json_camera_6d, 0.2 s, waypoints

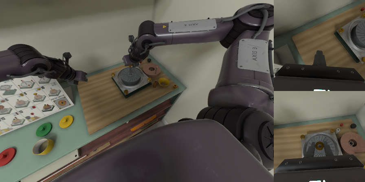R -46 -182 599, -29 -2 96, 89 -36 26, 30. L -321 -69 565, 4 9 99, 100 6 -5, 0. Base. Head -25 54. Camera 1438, 0 -58 -82
{"right": {"position": [-0.046, -0.182, 0.599], "rotation": [-0.343, -0.931, -0.124, 0.894, -0.364, 0.260], "gripper": 0.030}, "left": {"position": [-0.321, -0.069, 0.565], "rotation": [0.068, -0.994, 0.091, 0.997, 0.064, -0.047], "gripper": 0.000}, "base": [0.000, 0.000, 0.000], "head": [-0.441, 0.951]}

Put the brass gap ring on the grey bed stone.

{"right": {"position": [-0.046, -0.178, 0.606], "rotation": [-0.353, -0.927, -0.127, 0.889, -0.375, 0.264], "gripper": 0.000}, "left": {"position": [-0.320, -0.070, 0.566], "rotation": [0.069, -0.993, 0.091, 0.997, 0.065, -0.047], "gripper": 0.000}, "base": [0.000, 0.000, 0.000], "head": [-0.433, 0.952]}
